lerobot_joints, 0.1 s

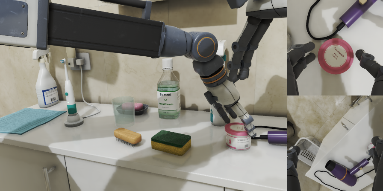R joints -10 98 184 0 -98 -80, 641 -68 234, 0 0 -100, 0 100 0, 126, tips 0 -75 146, 12 74 147, -12 74 147. L joints -3 78 189 -2 -48 85, 771 136 65, 51 0 -86, -13 -99 -8, 75, tips 0 47 146, 12 -44 146, -12 -45 147. Torso joints 690. Camera 344 -325 315, 33 91 -26, 93 -35 -7
{"right_j1.pos": -9.8, "right_j2.pos": 97.6, "right_j3.pos": 184.4, "right_j4.pos": 0.0, "right_j5.pos": -97.7, "right_j6.pos": -80.2, "right_grip.pos": 100, "right_thumb_x.pos": 0.0, "right_thumb_y.pos": -74.9, "right_thumb_z.pos": 145.6, "right_index_x.pos": 11.5, "right_index_y.pos": 73.6, "right_index_z.pos": 146.7, "right_middle_x.pos": -11.5, "right_middle_y.pos": 73.6, "right_middle_z.pos": 146.7, "left_j1.pos": -3.3, "left_j2.pos": 78.3, "left_j3.pos": 188.9, "left_j4.pos": -2.3, "left_j5.pos": -47.6, "left_j6.pos": 85.4, "left_grip.pos": 59, "left_thumb_x.pos": 0.0, "left_thumb_y.pos": 47.2, "left_thumb_z.pos": 145.8, "left_index_x.pos": 11.5, "left_index_y.pos": -44.3, "left_index_z.pos": 146.4, "left_middle_x.pos": -11.5, "left_middle_y.pos": -45.0, "left_middle_z.pos": 146.9, "t1.pos": 689.9}

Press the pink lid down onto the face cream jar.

{"right_j1.pos": -9.8, "right_j2.pos": 97.6, "right_j3.pos": 184.4, "right_j4.pos": 0.0, "right_j5.pos": -97.7, "right_j6.pos": -80.2, "right_grip.pos": 100, "right_thumb_x.pos": 0.0, "right_thumb_y.pos": -74.9, "right_thumb_z.pos": 145.6, "right_index_x.pos": 11.5, "right_index_y.pos": 73.6, "right_index_z.pos": 146.8, "right_middle_x.pos": -11.5, "right_middle_y.pos": 73.6, "right_middle_z.pos": 146.8, "left_j1.pos": -3.3, "left_j2.pos": 79.2, "left_j3.pos": 186.6, "left_j4.pos": -2.5, "left_j5.pos": -48.4, "left_j6.pos": 85.5, "left_grip.pos": 60, "left_thumb_x.pos": 0.0, "left_thumb_y.pos": 46.8, "left_thumb_z.pos": 145.8, "left_index_x.pos": 11.5, "left_index_y.pos": -45.7, "left_index_z.pos": 146.3, "left_middle_x.pos": -11.5, "left_middle_y.pos": -45.5, "left_middle_z.pos": 146.9, "t1.pos": 689.9}
